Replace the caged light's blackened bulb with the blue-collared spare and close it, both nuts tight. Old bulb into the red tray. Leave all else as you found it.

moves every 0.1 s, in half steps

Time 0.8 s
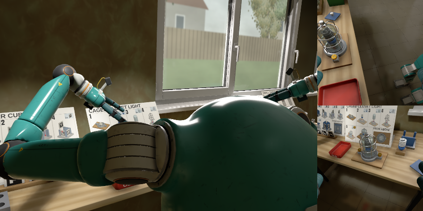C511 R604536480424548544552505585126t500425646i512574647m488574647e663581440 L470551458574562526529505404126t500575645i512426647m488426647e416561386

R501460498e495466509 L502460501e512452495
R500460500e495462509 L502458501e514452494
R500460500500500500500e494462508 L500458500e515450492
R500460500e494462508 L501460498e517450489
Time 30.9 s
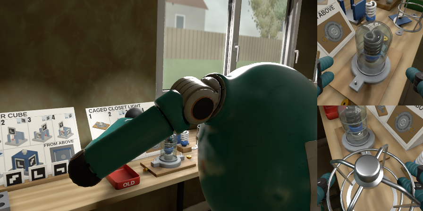C511 R564586547428568486481500598090t500442646i512553647m488546647e658582517 L505586506539558572588499453099t500558646i512443646m488442646e456569395

R512578504 L537524550500498500500
R504566500 L529522544500498500500
R501552498 L525520540
R500536500 L521518538
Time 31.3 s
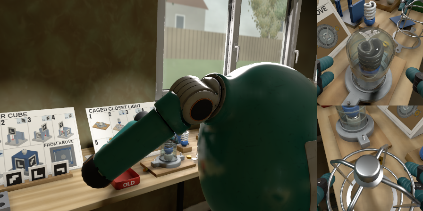C511 R564599547428568487481500598090t500442646i512553647m488546647e660586510 L511591516538557572589499454099t500558646i512443646m488442646e461577406

R500522500e495510488 L518518536
R500512500 L517516533
R500506500 L515514528
L510508521
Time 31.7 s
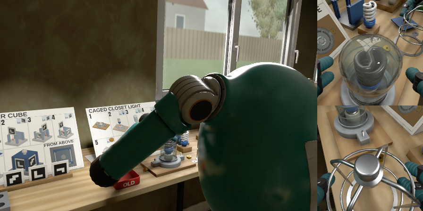C511 R564601547428568487482500598090t500442646i512553647m488545647e660587508 L514594523538557573589499454099t500558646i512443646m488442646e464580414

L507506513
R500500500
hold
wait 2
Rt500510501i500488500m500496500 L499500502t500497499i500505500m500505500
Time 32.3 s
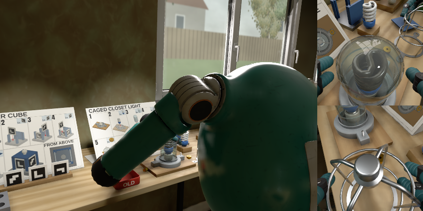C511 R564601547428568487482500598090t500443646i512553647m488545647e660587508 L515595524538557573589499454099t500558646i512443646m488442646e465580415

R500498500t500503500i500496500m500499500 L498498504t500489499i500513500m500513500
Rt500499500i500501500m500501500 Lt500489500m500513500
Rt500498500i500502500m500502500 Lt500491500i500513500m500513500
Rt500497500i500503500m500503500 Lt500495500i500506500m500506500
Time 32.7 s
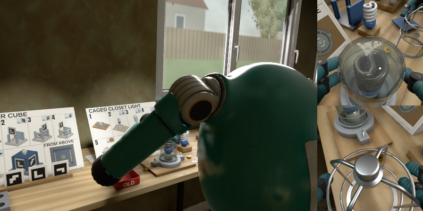C511 R564601547428568487482500598095t500440645i512556647m488548647e660587508 L515595524538557573589499454076t500548645i512455646m488455646e465580416

Rt500497500i500504500m500504500 Lt500508500i500501500m500506500
Rt500490500i500512500m500519500 Lt500502500i500503500m500503500
Rt500488500i500513500m500523499 Lt500496501i500506500m500505500
Rt500493500i500510500m500517499 L500496500t500489501i500510500m500509500
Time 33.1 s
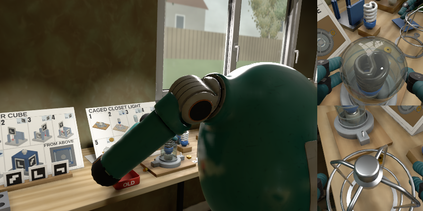C511 R564601547428568487482500598116t500431645i512566647m488563647e660587508 L515594524538557573589499454077t500551646i512456646m488457646e465580416

R500498500i500504500m500507499 L500490500
R503490499 L502470501t500487499i500513499m500513499e497498510
R506482501 L502448501
R514468503 L501426498
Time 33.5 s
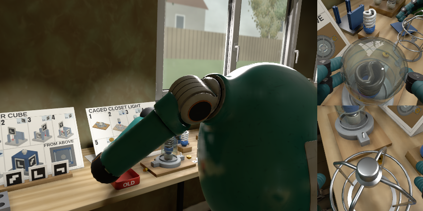C511 R565598548428568487482500598123t500429645i512570647m488569646e660587509 L515587524538558572589499454074t500550646i512459647m488459647e464579418

R518450505 L498408499
R514432503501500494500 L500402500
R507420504502498487500 L498400499
R495412506504498479500e473444578 L484414492
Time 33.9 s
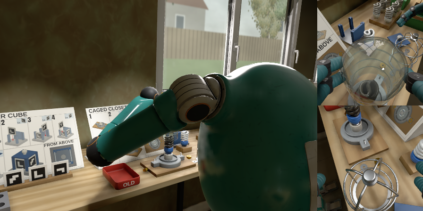C511 R568585548431571487481499598123t500429645i512570647m488569646e662580517 L515568524538558572589500454074t500550645i512459647m488459647e459570426

R479414510506498471500e451434592 L464434482
R461434527507496468500 L439464469
R447458547507496468500e424414591 L418486458e479486426
R433484565507496468500e415414578 L406508452
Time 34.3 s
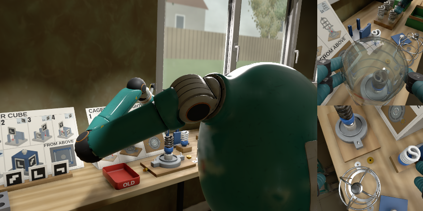C511 R560571556452587490479499598123t500429645i512570647m488569646e649564537 L500560516538558572589500454074t500550645i512459647m488459647e453564418

R428500575507498468500e405416566 L404518451
R431514573507498468500e403426549 L402528450500498500500
R439524566510498467500 L402532450
R452536550510496467500 L405534449
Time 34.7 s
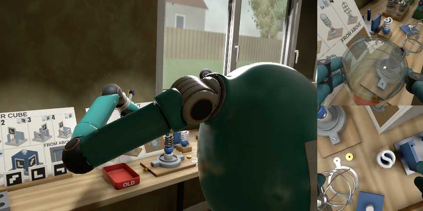C511 R547575572475597495478500597123t500429645i512570647m488569646e628548548 L479566506537557573589500454074t500550645i512459647m488459647e452562398

R464550535509496469500e425464511 L405538449
R473554527508498471500e437472504 L407536450
R480550521508498475500 L407534450
R486538513506498480500 L407536450
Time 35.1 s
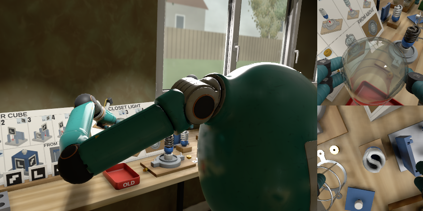C511 R542586578496600499476500597123t500429645i512570647m488569646e613542549 L458573496538557573589500454074t500550645i512459647m488459647e454562386

R492524507504498488500 L406538452
L408536451e508508488
L412538453498500499500
L426546460
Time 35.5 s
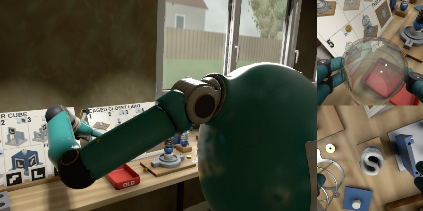C511 R541587578499600500475500597123t500429645i512570647m488569646e609542549 L441580487538557573589499454074t500550645i512459647m488459647e456564382

L443552471
R500502500 L468566484
L488574494
L498568499
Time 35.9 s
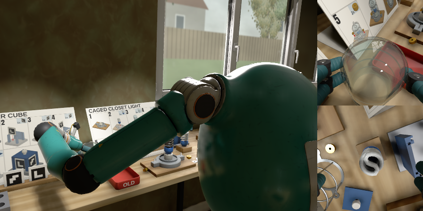C511 R541588578499600500475500597123t500429645i512570647m488569646e609542549 L432594483538557573589499454074t500550645i512459647m488459647e458567384

R500500500501500498500 L500556500
L500540500
R500500500500500500500 L501526498
L501514498
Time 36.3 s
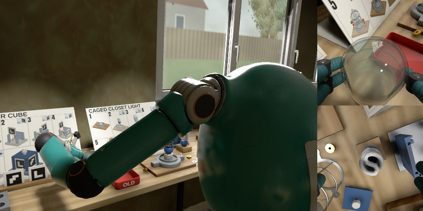C511 R541588578500600500475499597123t500429645i512570647m488569646e609542549 L432603483538557573589500454074t500550645i512459647m488460647e460571385

L501508498
hold
R498500499
hold
L501508498
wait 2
R497498501
hold
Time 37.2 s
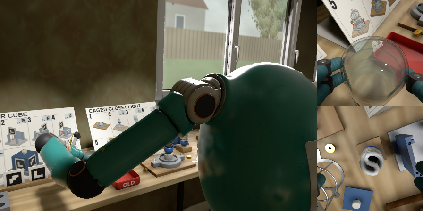C511 R541588578500600500475500597123t500429645i512570647m488569646e609542549 L432603483537557573589500455074t500550645i512459647m488460646e460571385

hold
hold
R496506500t500509500i500492500m500491500 Lt500493500i500506500m500505500
R493512501t500513500i500488500m500487500 L500506500t500501500i500501500m500501500
R492514503i500489500m500488500 Lt500502500i500498500m500498500
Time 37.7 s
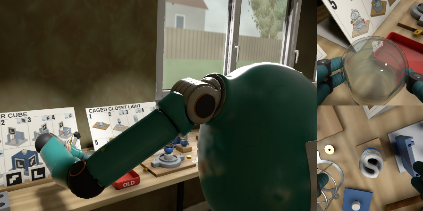C511 R540589578499600500475500597109t500436646i512563647m488562647e608543548 L432603483537557573589500455075t500551645i512459647m488459647e460571385

R494512504t500508500i500489500m500488500 L501506498t500502500i500497500m500497500
R496508503t500505500i500489500m500488500 Lt500503500i500496500m500496500
R500502500498500499500t500504500i500489500m500488500 L500498500t500507500i500489500m500489500
Rt500505500i500489500m500488500 L499492497t500509500i500486500m500486500
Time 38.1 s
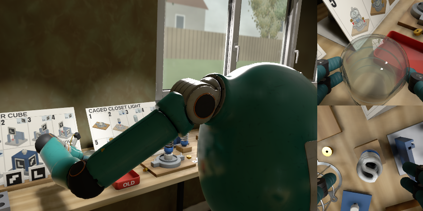C511 R540591579500600500475500597087t500445646i512550647m488548646e607543548 L432604483537557573589500455083t500555645i512454647m488455647e460571385

R500500500500500500500t500507500i500489500m500488500 L497484496t500504500
Rt500509500i500489500m500495500 L497470492500502500500
Rt500509500i500495500m500495500 L496454491499502502500
Rt500509500i500495500m500497500 L497436496495504504500
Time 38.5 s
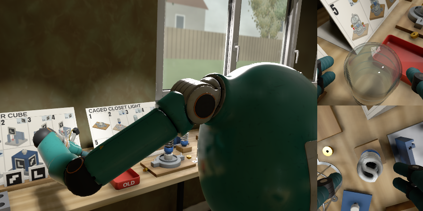C511 R540591579500600500475500597068t500453646i512539647m488539647e607543548 L431598481538558572589500454098t500559645i512443647m488443647e458568383

Rt500509500 L503424504491508509500
Rt500499500i500496500m500497500 L520424517486512513500
Rt500503499i500494499m500494499 L543436531485516517500
Rt500501500i500499500m500499500 L566456543483518520500
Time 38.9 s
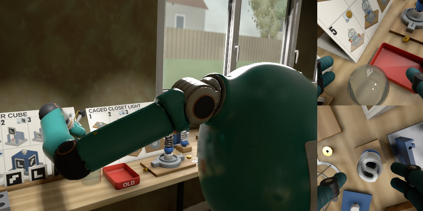C511 R540591579500600500475500597060t500458646i512535647m488535646e607543548 L436583484537568564584504446099t500558645i512442647m488443647e452558385

Rt500508499i500497499m500497499 L583476549481518520500e480478544
Rt500503500i500503500m500503500 L593486555481518520500
L597490556482518518500
Rm500503501 L600494555482518518500
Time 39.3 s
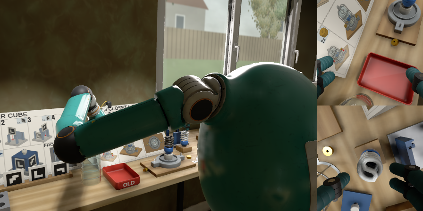C511 R540591579500600500475500597053t500463645i512534646m488534646e607543548 L453579493534579550577507436099t500558645i512442647m488443647e448553397

L601494554483518520500
L599492553483518520500
L600492555481518520500
L600492555481518520500e517494625
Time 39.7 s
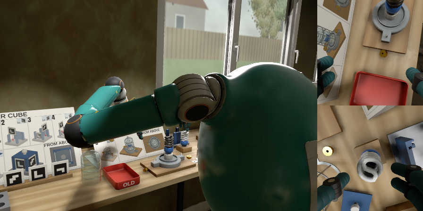C511 R540591579500600500475500597056t500463645i512536646m488537647e607543548 L477579506526591533565509424099t500558645i512442647m488443647e447551419

L601494554481518520500
L599496553482518518500
L597496552482518518500e543466623
L591500546483518520500e542446611
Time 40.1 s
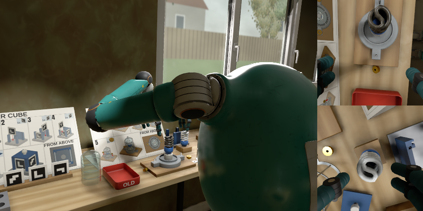C511 R540591579500600500475500597056t500463645i512536646m488537647e607543548 L498578516516597517553506415099t500558645i512442647m488443647e455547446

L579506543483516520500e546438600
L563510535484516519500e549454584
L552512526486514515500e549466568
L537512519490510511500e537472546
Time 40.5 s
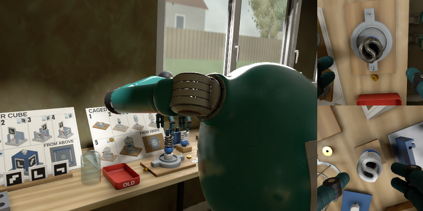C511 R540591579500600500475500597056t500463645i512536646m488537647e607543548 L512580524503600503542501409099t500558645i512442647m488443647e466536465

L521506511495506506500e523478525
L509504505e510488512
L504502502500502500500e503496504
L500500500500500500500
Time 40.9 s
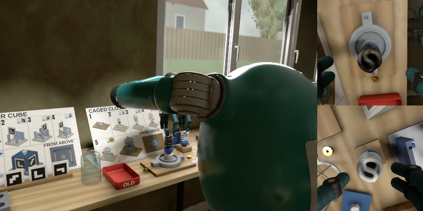C511 R540591579500600500475500597056t500463645i512536646m488537647e607543548 L515581525500600500539500408099t500558645i512442647m488443647e469533468

hold
hold
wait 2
R500502500
hold
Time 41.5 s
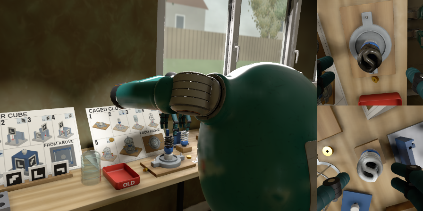C511 R540591579500600500475500597056t500463645i512536646m488537647e607543548 L515581525500600500539500408099t500558645i512442647m488443647e469533468

hold
hold
R501506498 L499506502t500488500i500508500m500508500
R501514498 L499514502t500484500i500512500m500512500
R500526500 L502524501t500486500i500512500m500512500
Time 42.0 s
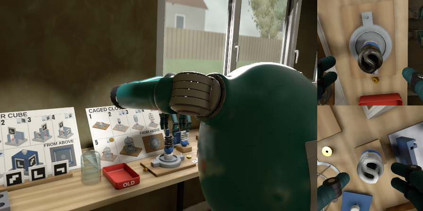C511 R540592579500600500475500597056t500463645i512536646m488537647e607544548 L515582525500600500539500408084t500550646i512448647m488449647e469533468

R500534500 L502530501t500494500i500512500m500512500
R501538498501500498500 L500534500i500512500m500511500
R500538500 L500534500t500499500i500505500m500505500
R500538500 L500536500t500495500i500505500m500505500
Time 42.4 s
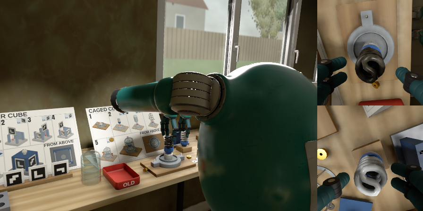C511 R540600579501600500475500597056t500463645i512536646m488537647e607547547 L515589525500600500539500408066t500544646i512461647m488461647e469537468

R502538501 L502538501t500502500i500501500m500501500
R502538501 L502536501t500498500i500506500m500506500
R500536500 L500536500t500497500i500502500m500502500
R499528497 L498536499m500502500
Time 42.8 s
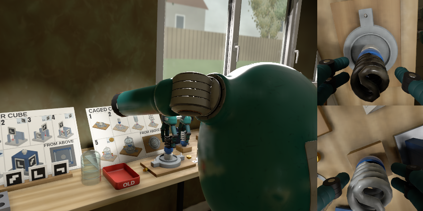C511 R540608579501600500475500597056t500463645i512536646m488537647e606550545 L516597525500600500539500408060t500542646i512464647m488465647e470541467

R500516500 L498532499t500491499i500505499m500505499
R500508500 L500524500t500499500i500501500m500501500
L500516500t500499500i500499500m500499500
R500500500 L500508500
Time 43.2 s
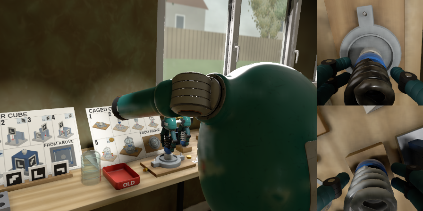C511 R540611579501600500475500597056t500463645i512536646m488537647e606551545 L516603525500600500539500408054t500537645i512466647m488466646e470544466

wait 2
Lm500499500
Lt500496500i500504500m500504500
L503500499t500488500i500512500m500512500
L503498499t500488500i500512500
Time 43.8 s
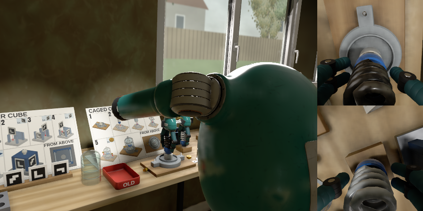C511 R540611579501600500475500597056t500463645i512536646m488537647e606551545 L516603525500600500539500408049t500534646i512467647m488468647e471544466

Lt500498500i500501500m500501500
Lt500496499i500503499m500503499
Lt500489497i500507498m500508498
L500500500499494502500t500483495i500513497m500513497
